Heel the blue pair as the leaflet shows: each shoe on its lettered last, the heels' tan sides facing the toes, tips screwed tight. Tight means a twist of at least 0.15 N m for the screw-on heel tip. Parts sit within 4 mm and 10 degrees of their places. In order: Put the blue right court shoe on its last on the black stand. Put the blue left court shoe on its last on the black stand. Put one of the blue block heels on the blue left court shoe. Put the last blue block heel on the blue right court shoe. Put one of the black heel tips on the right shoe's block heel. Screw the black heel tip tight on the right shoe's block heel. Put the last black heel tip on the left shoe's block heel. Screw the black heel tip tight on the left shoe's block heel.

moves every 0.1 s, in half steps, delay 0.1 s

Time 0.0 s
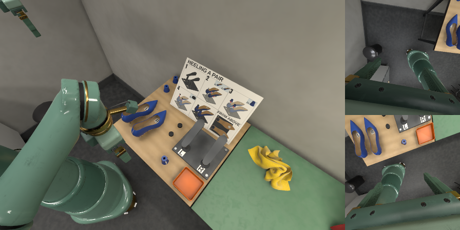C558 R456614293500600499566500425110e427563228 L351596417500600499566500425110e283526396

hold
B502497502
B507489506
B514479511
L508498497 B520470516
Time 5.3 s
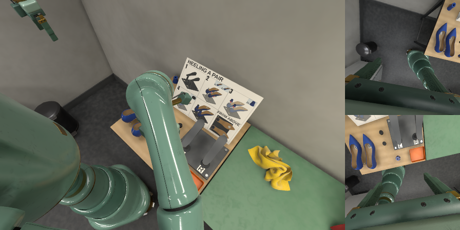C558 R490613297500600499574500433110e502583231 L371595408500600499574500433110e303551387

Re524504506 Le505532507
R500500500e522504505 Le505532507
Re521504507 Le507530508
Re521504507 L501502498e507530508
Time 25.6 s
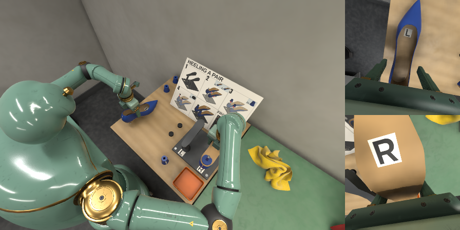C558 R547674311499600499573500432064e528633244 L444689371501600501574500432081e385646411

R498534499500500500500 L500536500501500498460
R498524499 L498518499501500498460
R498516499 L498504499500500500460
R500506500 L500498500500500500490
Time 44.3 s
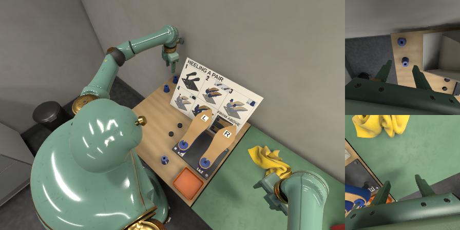C558 R581663262500600500551500414066e551624198 L497672437498600499550500413056e430630414

L532560531
L519534516
L507512504
hold
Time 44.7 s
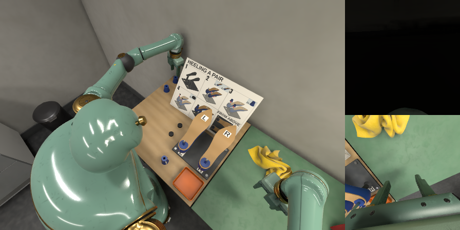C558 R581663262500600500551500414066e551624198 L503685444499600499552500415056e439636411

hold
hold
hold
L502500500
hold
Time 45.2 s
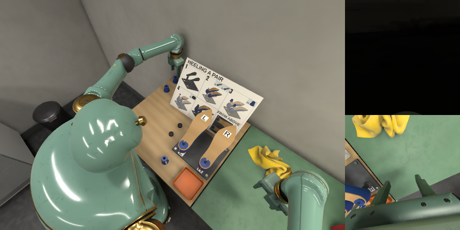C558 R581663262499600500551500414066e551624198 L504685444499600500552501415056e439636411

hold
L500498498
hold
hold
L500528502500492500500
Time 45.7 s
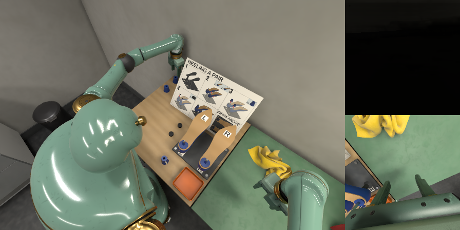C558 R581663262499600500551500414066e551624198 L504685444499600500552501415056e440636411

L500558502500486500500
L500572502500490500500
L500566500500496500500
L498550500
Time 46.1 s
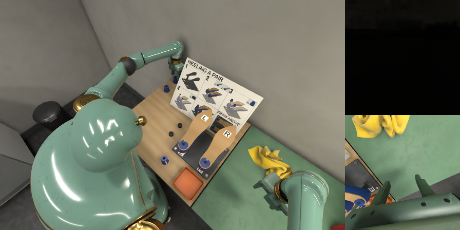C558 R581663262499600500551500414066e551624198 L504697444499600500558501418056e440640410

L498530500
L500512500
hold
hold
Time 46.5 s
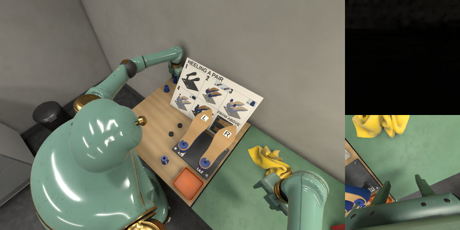C558 R581663262499600500551500414066e551624198 L504703444499600500558501418056e441644410

L498498500500498498460
L498500500500498498460
L498500500500500500460
L500498500500500500490
L500498500500500500490
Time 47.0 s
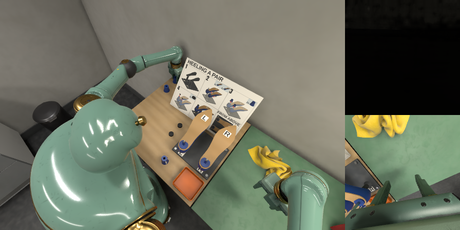C558 R581663262499600500551500414066e551624198 L504703444499600500558500419037e440644410

L500498500500500500490
hold
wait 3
L497472497
L491442492
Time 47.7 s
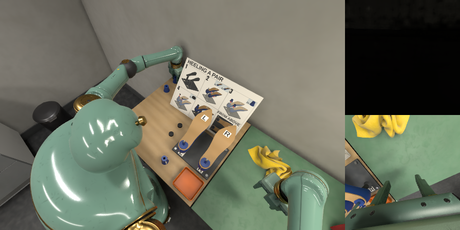C558 R581663262499600500551500414066e551624198 L504703444499600500558500419037e441644410

R498498498500500498500 L472422478
L453418461
L439416450498498500500
L438418446498496502500
